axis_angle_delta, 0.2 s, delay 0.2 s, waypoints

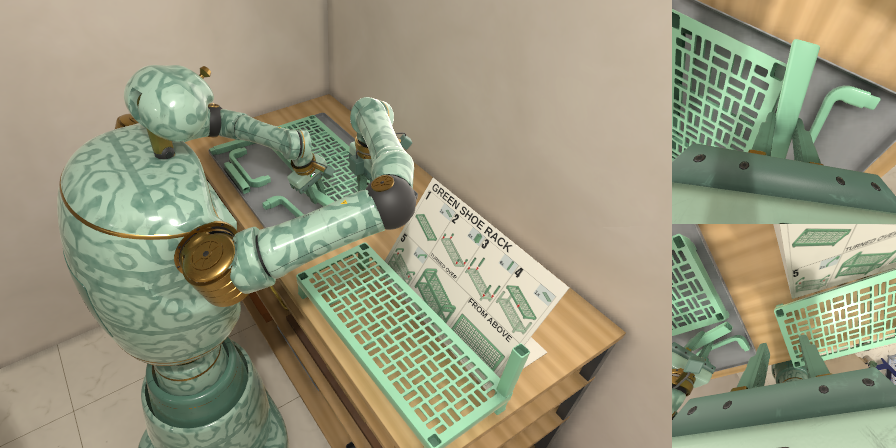R 504 -90 1046, -1 0 -100, -8 -100 0, 42. L 504 156 867, 28 -1 -96, -95 -16 -27, 24. Base. Camera -68 -850 1825, 39 62 -68, 84 -54 -1

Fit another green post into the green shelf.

right position: 2.0 8.0 1.5; rotation: -0.01 -0.04 -1.00 9.3
left position: 0.8 -4.2 1.6; rotation: -0.37 -0.66 0.65 28.2; gripper: 0.0
base: 0.0 0.1 0.0
